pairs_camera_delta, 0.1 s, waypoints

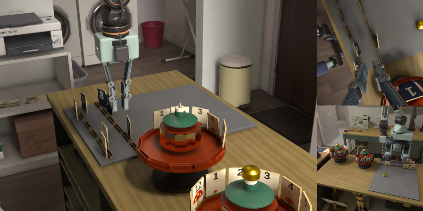R -102 -9 1108, 1 90 44, 93 -16 32, 16. Base. Camera 582, -3 -91 -40

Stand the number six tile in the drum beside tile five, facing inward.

position x=-39 y=+25 z=+37 rotation rx=+3.1 ry=-4.3 rz=-0.5 | base forward=+0 left=+0 turn_left=+0.0
